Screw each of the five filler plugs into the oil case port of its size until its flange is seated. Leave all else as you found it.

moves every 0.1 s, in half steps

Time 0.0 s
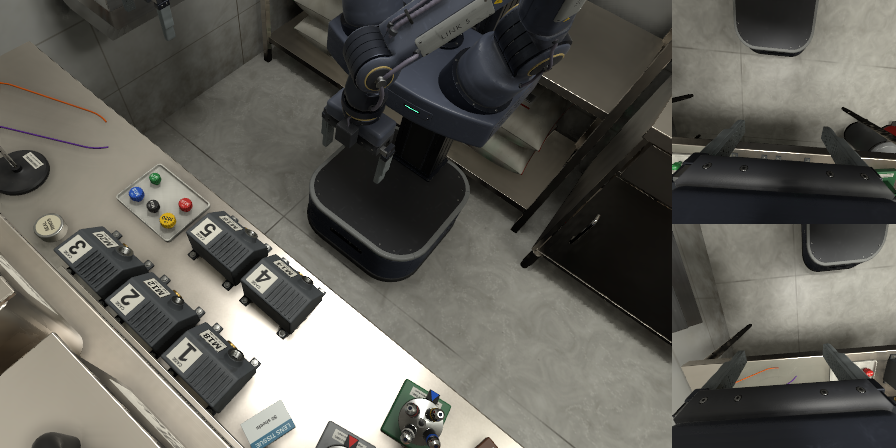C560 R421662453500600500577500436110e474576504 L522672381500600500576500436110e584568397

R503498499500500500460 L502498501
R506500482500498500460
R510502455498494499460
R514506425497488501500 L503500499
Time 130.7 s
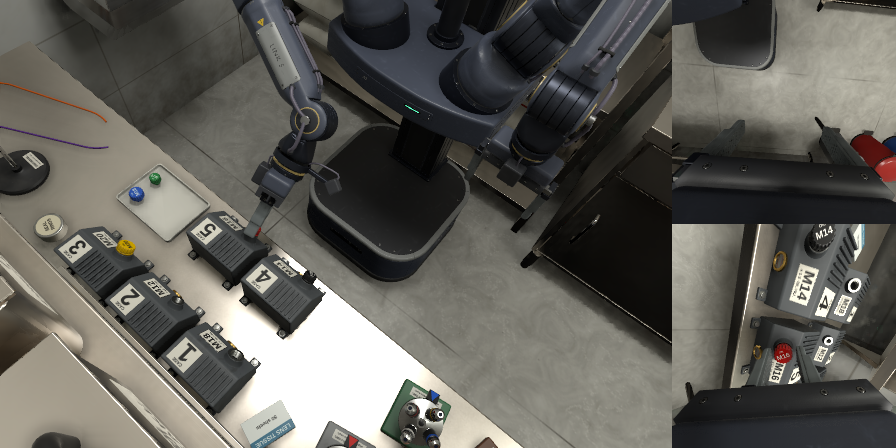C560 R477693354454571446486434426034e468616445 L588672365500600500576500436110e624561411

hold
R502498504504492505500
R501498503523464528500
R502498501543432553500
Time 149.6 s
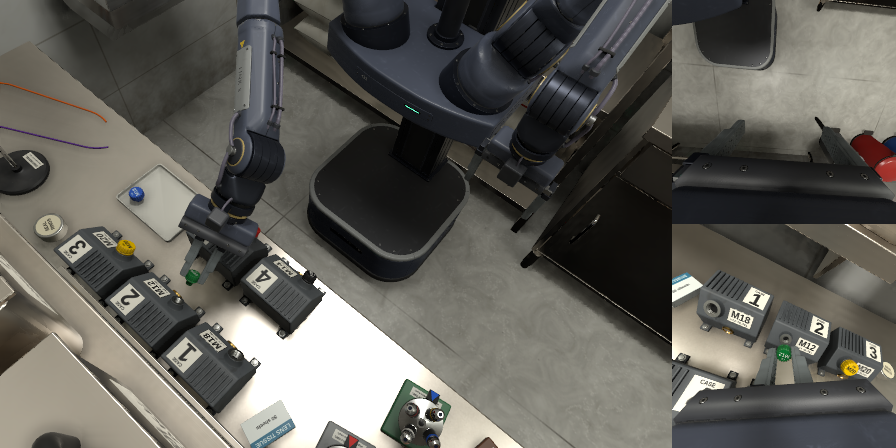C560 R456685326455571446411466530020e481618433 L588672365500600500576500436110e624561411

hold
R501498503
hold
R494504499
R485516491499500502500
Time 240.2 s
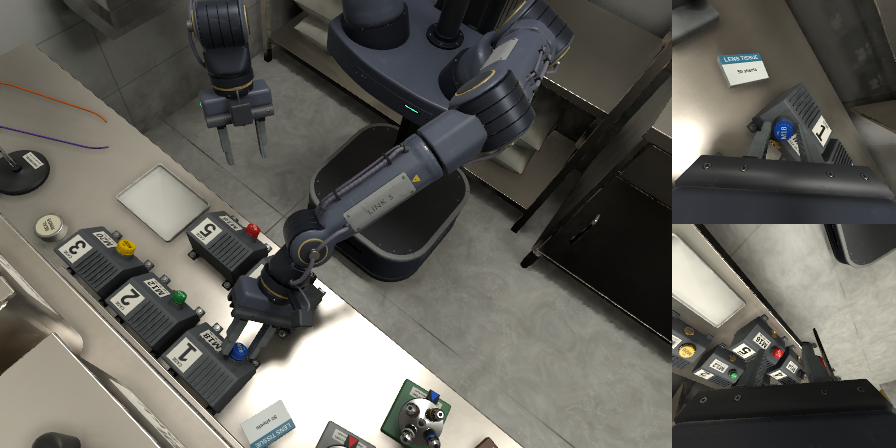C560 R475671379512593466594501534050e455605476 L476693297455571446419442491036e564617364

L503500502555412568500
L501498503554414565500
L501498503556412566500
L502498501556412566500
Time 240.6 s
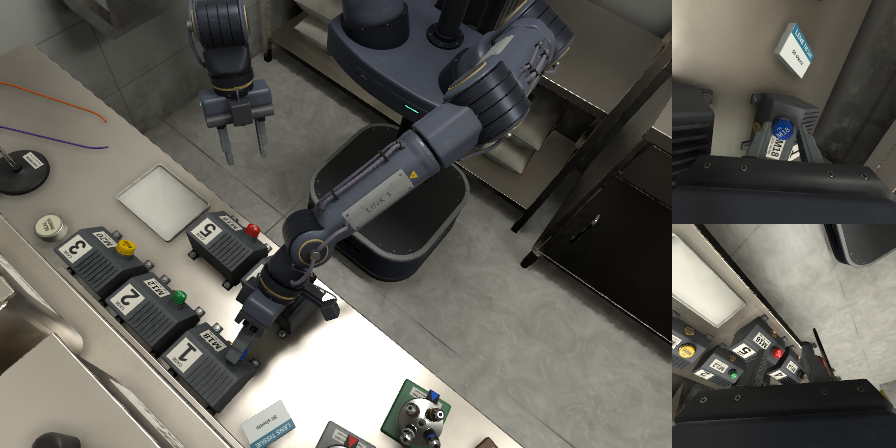C560 R475671379512593466594501534050e455605476 L476693297455571446481433428036e562615366

L503498502553416564500e491498507
L502498501554414565500
L503500502554412565500
L501498503553412567500
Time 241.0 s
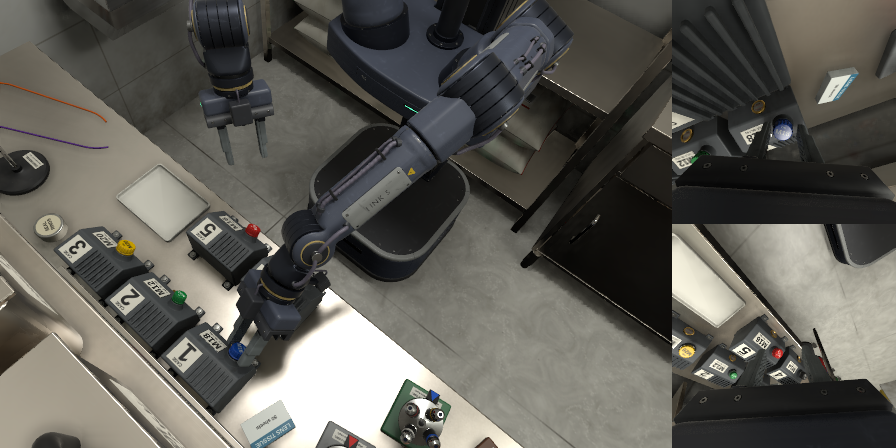C560 R475671379512593466594501534050e455605476 L476693297455571446555475421036e559614369

L501498503555414568500
L502498501554416565500
L502498501554414565500
L501498503553412567500
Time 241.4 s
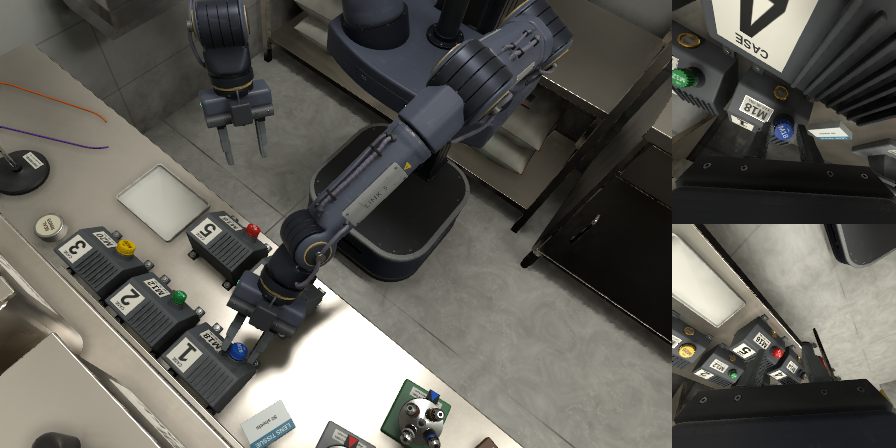C560 R475671379512593466594501534050e455605476 L476693297455571446589536473036e556612372

L503498502554414565500
L503498502546428555464
L502498501526460531500
L501498503
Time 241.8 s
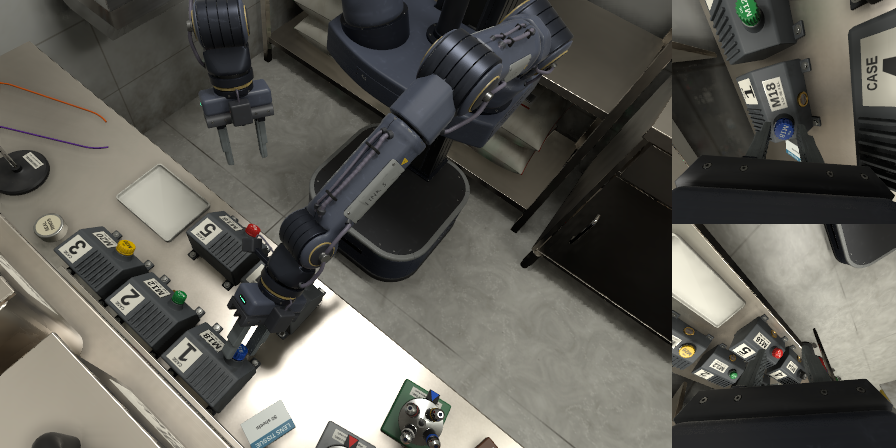C560 R475671379512593466594501534050e455605476 L476693297455571446568566530036e553611375

hold
hold
hold
L502498501492512490500
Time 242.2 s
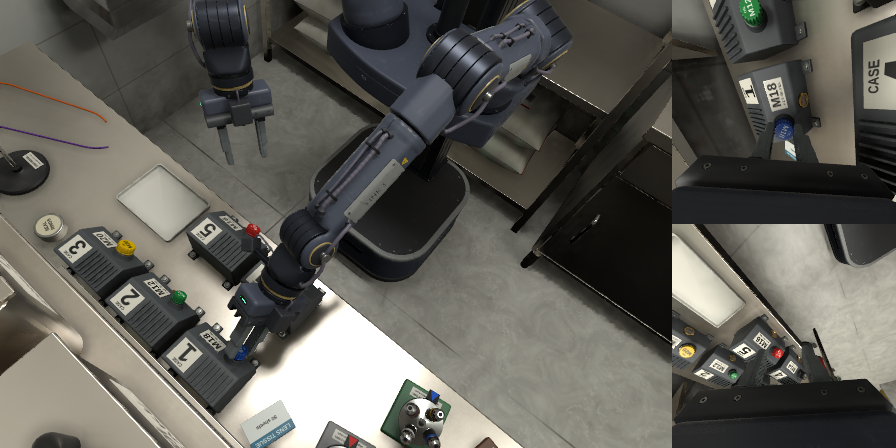C560 R475671379512593466594501534050e455605476 L476693298455571446568566531027e553611375

L502498501469546465500
L502498501452574444500
L502498501446584435500
L502498501446586435500
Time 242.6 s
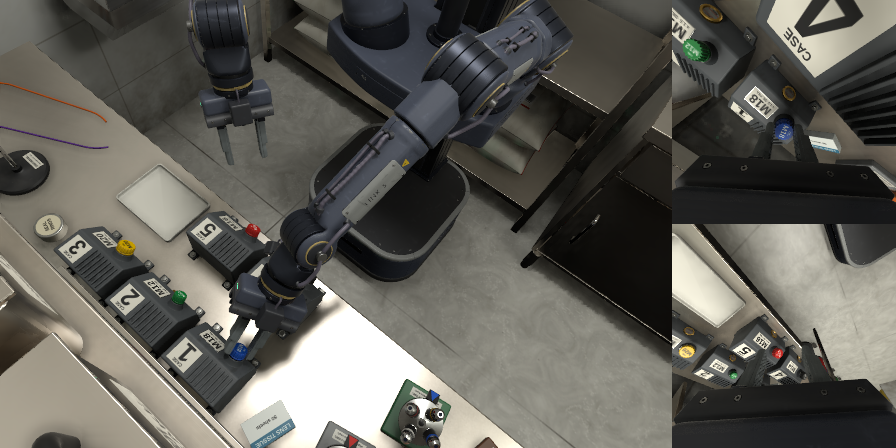C560 R475671379512593466594501534050e455605476 L476693297455571446589539477027e555611373

L502498501446586435500
L502498501446584435500
L502498501446586435500
L502498501447588433500
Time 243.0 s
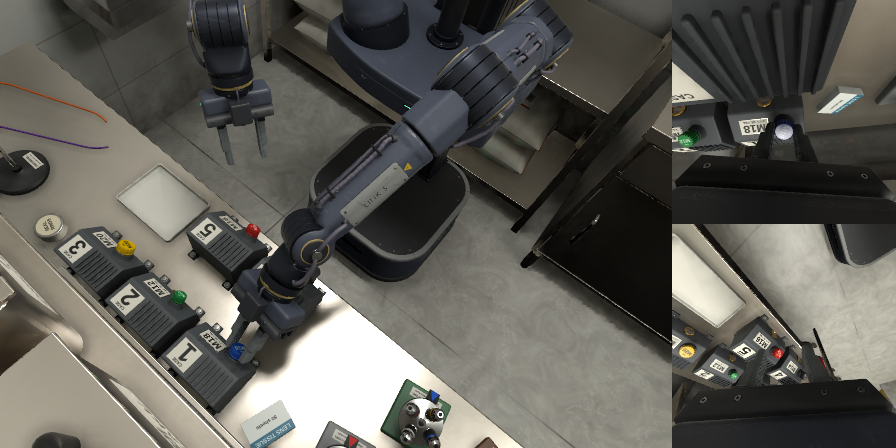C560 R475671379512593466594500534050e455605476 L476693298455571446559478422027e558613370

L502498501447586433500
L502498501446586435500
L503498499446586435500
L503498499447586433500
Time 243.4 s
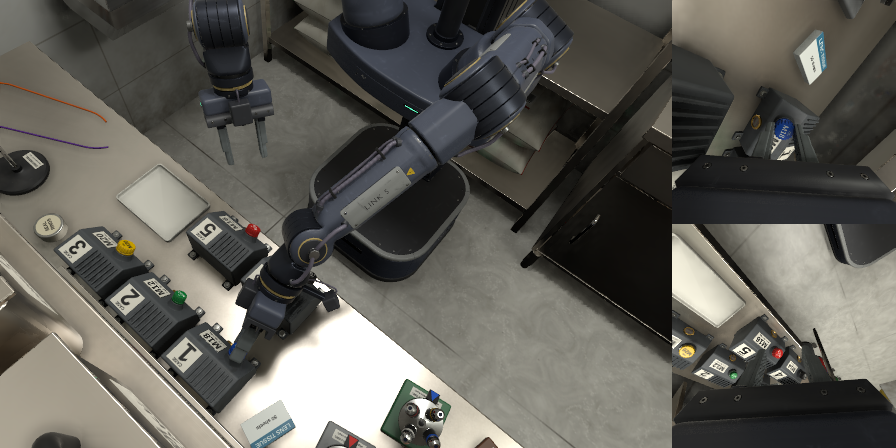C560 R475671379512593466594501534050e455605476 L476693298455571445486434426027e561615367

L503498499447588433500e520520482
L503498499447586433500
L503498499445586432500
L503498499447584436500
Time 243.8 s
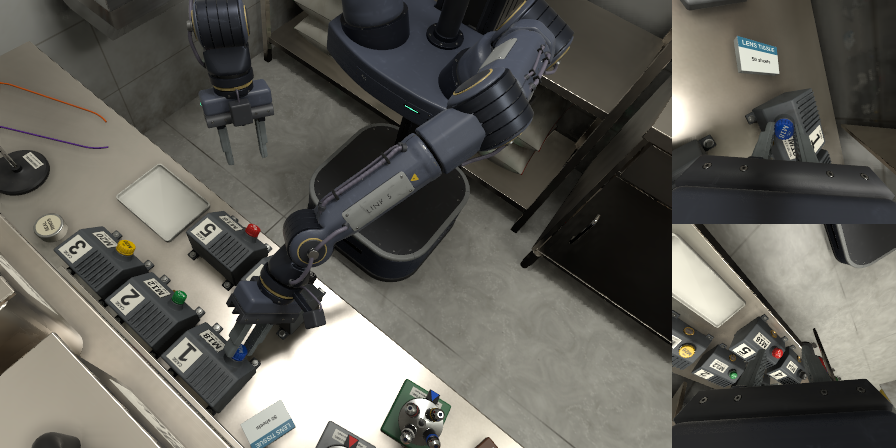C560 R475671379512593466594501534050e455605476 L476694298455571446422439485027e564617364

L503496499447586433500
L503496499446586435500
L501496498444586434500
L501496498444586434500
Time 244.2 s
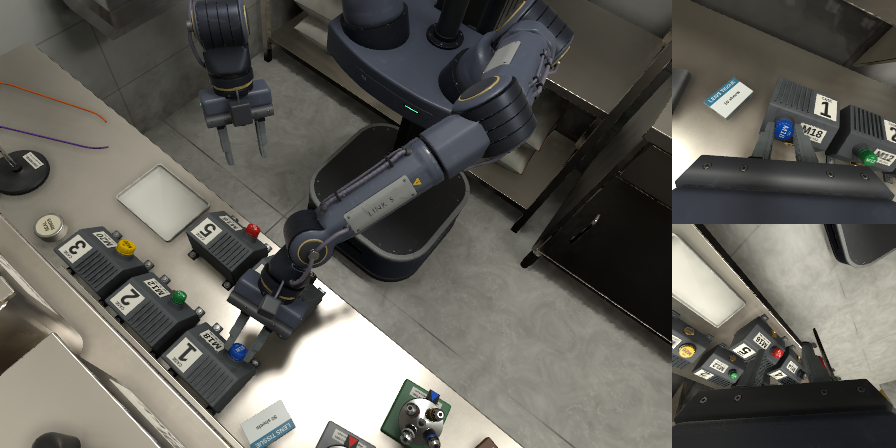C560 R475671379512593466594501534050e455605476 L476694298455571446417489555027e566618363

L501496498444588434500
L502498501452576444500
L503500502472544465500
L504500500489516487500
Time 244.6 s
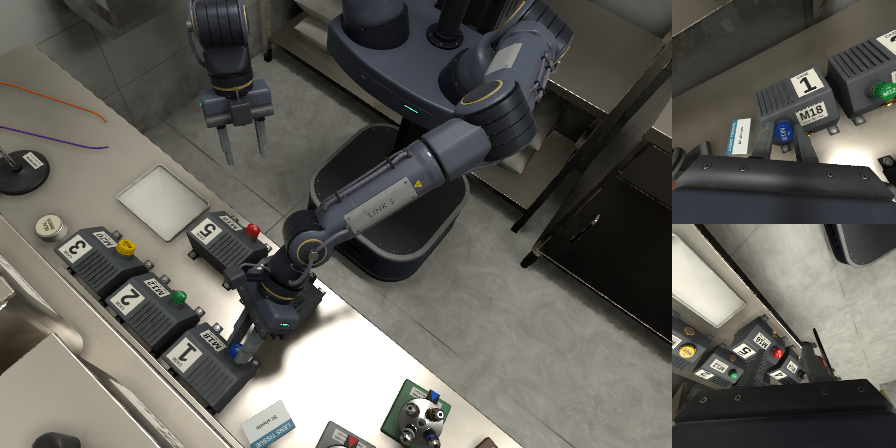C560 R475671379512593466594501534050e455605476 L476693297455571446457536583027e567620362

L504500500
hold
L504500500498500499516
hold
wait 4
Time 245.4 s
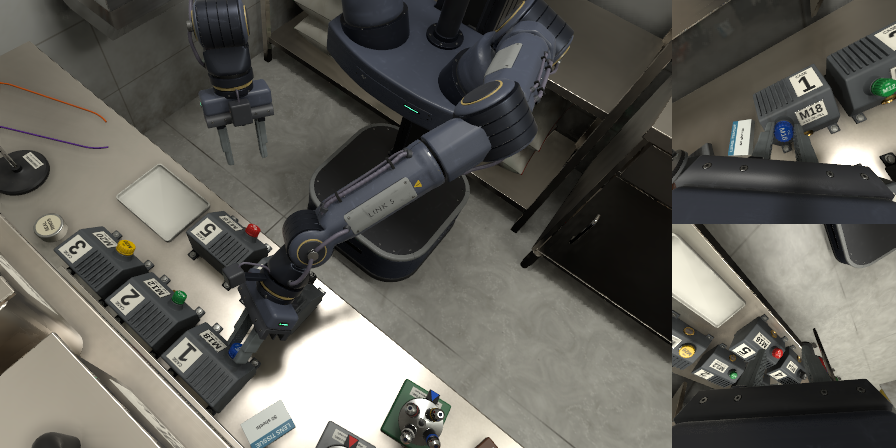C560 R475671379512593466594500534050e455605476 L476693297454571446458536583027e567620362

hold
hold
hold
hold
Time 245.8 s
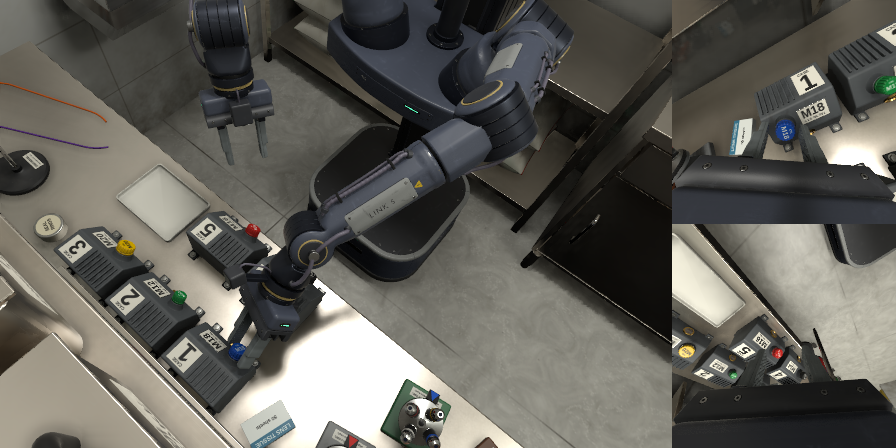C560 R475671379512593466594501534050e455605476 L476693297455571446459537583043e567619362

L505492508
L514476520e517476499
L524454530500500500538
L534434541
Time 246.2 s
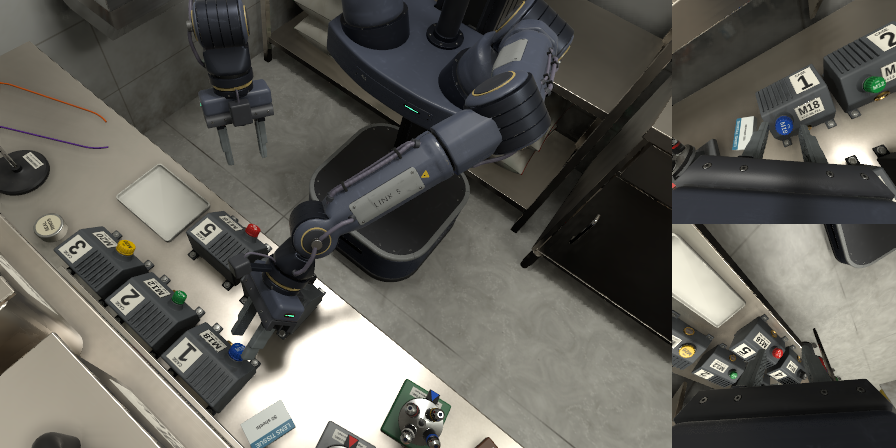C560 R475671379512593466594500534050e455605476 L479689300455571446459537583043e570613362

L537424543
L536420542
L530430536
L521446527
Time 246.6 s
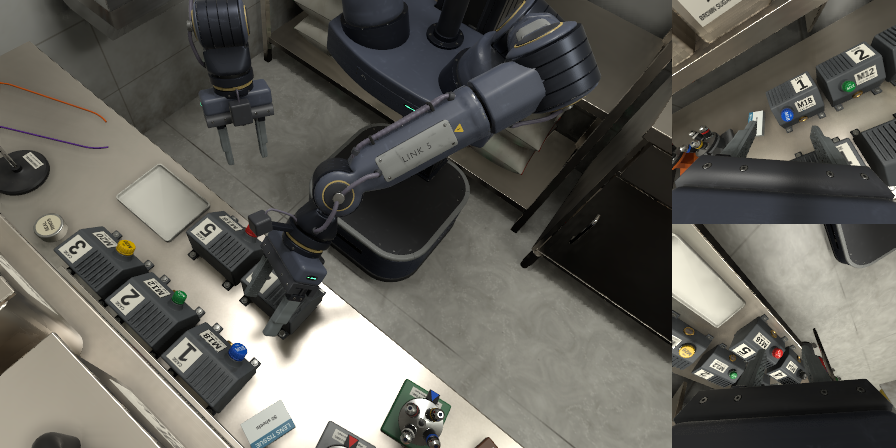C560 R475671379512593466594500534050e455605476 L486673309455571446459538583081e578597367

L513462517
L508480510
hold
hold
